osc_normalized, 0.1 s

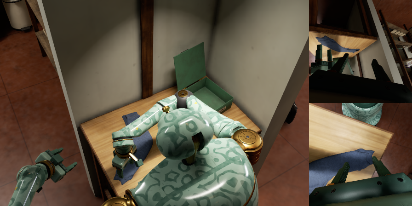R 383 79 53, -1 -1 -100, -49 87 0, 68. L 480 282 167, 48 -65 -59, 88 31 36, 69. Base. Camera -268 352 1221, 57 -36 -74, -52 -85 1

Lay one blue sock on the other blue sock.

[0.001, 0.005, -0.059, 0.000, 0.000, 0.000, -0.24, 0.000, 0.000, 0.000, 0.000, 0.000, 0.000, -0.26, 0.000, 0.000, 0.000]
